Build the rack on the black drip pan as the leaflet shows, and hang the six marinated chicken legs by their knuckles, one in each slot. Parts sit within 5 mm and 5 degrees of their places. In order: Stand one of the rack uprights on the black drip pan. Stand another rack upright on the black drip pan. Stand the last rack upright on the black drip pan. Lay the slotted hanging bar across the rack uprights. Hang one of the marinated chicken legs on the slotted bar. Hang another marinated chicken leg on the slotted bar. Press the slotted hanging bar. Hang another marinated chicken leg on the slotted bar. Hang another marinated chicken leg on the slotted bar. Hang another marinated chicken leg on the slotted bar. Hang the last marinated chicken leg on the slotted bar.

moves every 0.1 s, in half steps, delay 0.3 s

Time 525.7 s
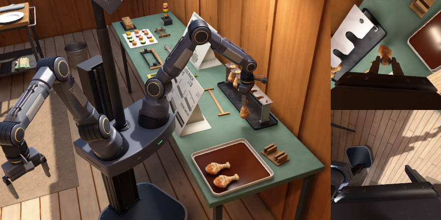C536 R369718444500600500432500427110e385650520 L584773621500600499446499416033e525664611

L504498610500530500500
L503502604500528500500
L504504577500522498500
L502502552500516498500
L500500525
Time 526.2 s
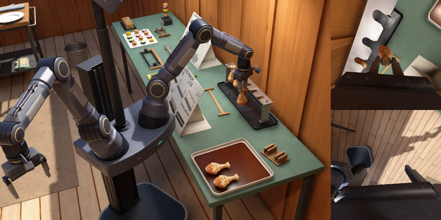C536 R369718444500600500432500427110e385650520 L585772650500600500424500435033e528668622

L500498508
hold
hold
hold
hold
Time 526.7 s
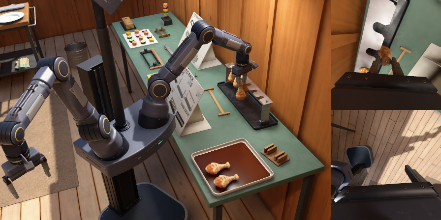C536 R369718444500600500432500427110e385650520 L586773662500600500417500445033e530672628

L496498499
L497498497
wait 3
L512498503496500501490
L525498506493500502500
L541500510493500502500
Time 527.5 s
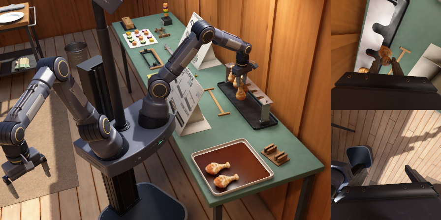C536 R369718444500600500432500427110e385650520 L586773662500600500417500445033e530672627

L546500513494500501500
L544500513
L533502510
L517504506
L503506503500500500514
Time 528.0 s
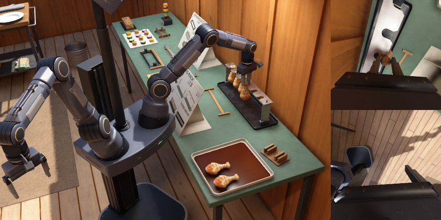C536 R370718444500600500432500427110e385650520 L594773664499600495417496445031e536679630

L498504501
hold
L498498500
hold
hold
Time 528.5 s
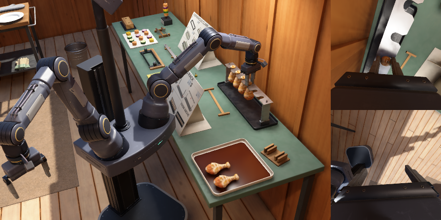C536 R370718444500600500432500427110e385650520 L599774665498600494417495445031e539684631

hold
hold
L498482501
L497466497500498498500
L488456472502490499500
L478460441503482497505
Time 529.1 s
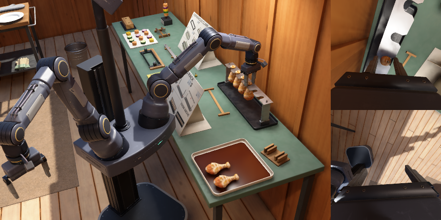C536 R370718444500600500432500427110e385650520 L599774665498600494417495445045e539684631

L470472412503476497500
L463486400503474497500
L461498398505474497500
L463502400505474497500
L463508398505474497500e468468455
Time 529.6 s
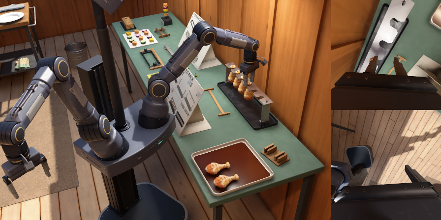C536 R369718444500600500432500427110e385650520 L594766651502600496425499434050e532673625

L463512398504472499500
L463518398504472499500
L462524402505470497500
L460532404505468497500
L461538406506466499500
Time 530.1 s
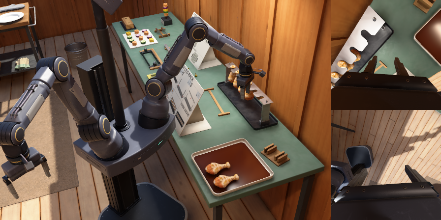C536 R369718444500600500432500427110e385650520 L584768624505600502444504418050e521662613

L463544406506466499500
L465546409506466499500
L462546410506468499500
L462542410506468499500
L461538408506470499500e489528403
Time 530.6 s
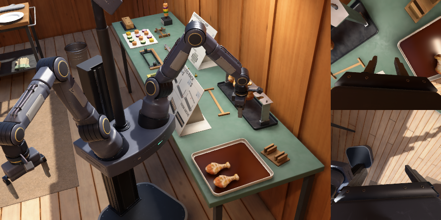C536 R369718444500600500432500427110e385650520 L575778599505599509470510405050e519661599

L462536404506470501500
L460532402504472501500
L460530402504472501500
L461526400504474501500
L463524400504474501500
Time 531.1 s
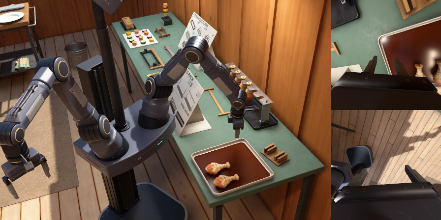C536 R369718444500600500432500427110e385650520 L565789575501599516498516401050e518667574

L462522402504474501500
L464522411504476501500
L472518431503482503500
L482514456501486502500
L492506482
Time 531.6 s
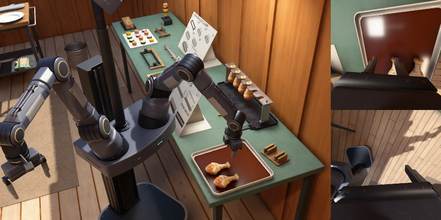C536 R369718444500600500432500427110e385650520 L555795548496598520521521404050e510677554

hold
L500500502500500500500
hold
hold
hold
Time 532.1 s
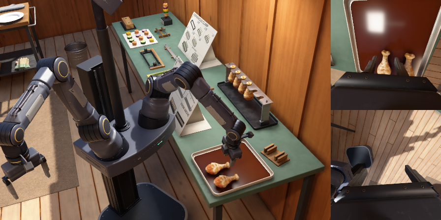C536 R369718444500600500432500427110e385650520 L551798540493597521529522407050e507682548

L499498504
L499504506
L499516506
L500532510
L499546514
L499548514
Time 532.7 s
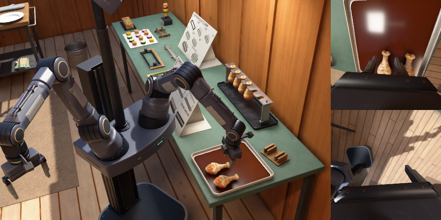C536 R369718444500600500432500427110e385650520 L551799540494597522529523407050e507682548

L497540512
L500524508498500500460
L499512506498500500460
L500504502498500500460
hold
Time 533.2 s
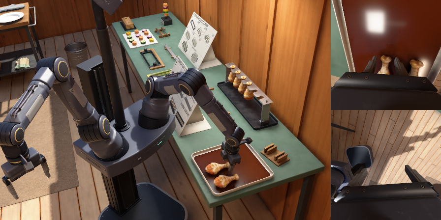C536 R369718444500600500432500427110e385650520 L551809543493597522529523407050e511688545

L500500502
L500500502500500500465
hold
hold
hold
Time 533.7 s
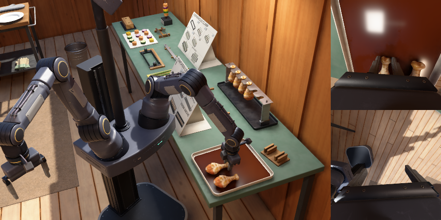C536 R369718444500600500432500427110e385650520 L551811543494598521529522407032e512689545

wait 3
L501500504
hold
hold
L497484503500500500508
L496464501
L490438498498500500500
L482420498496500499500e461442523
L475412494490500498500e454430536
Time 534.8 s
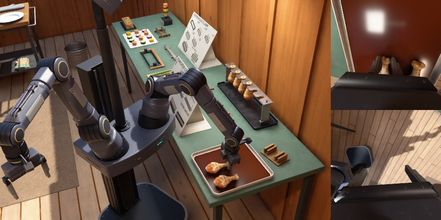C536 R369718444500600500432500427110e385650520 L551809543494598521529522407031e512689545

L467414490484500496508e453426548
L460414488477500494500
L458418494473504491500
L483440527481514495500
L513460563490526498500
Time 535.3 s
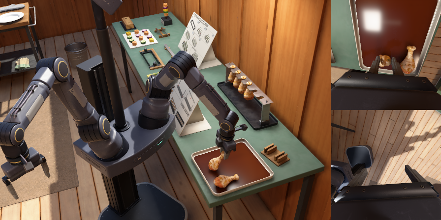C536 R369718444500600500432500427110e385650520 L544788541496599512529513405033e502673554

L538476590496532501500
L546484598500532500500
L548488605500532500500
L547490602500530500500
L549490603500530500500
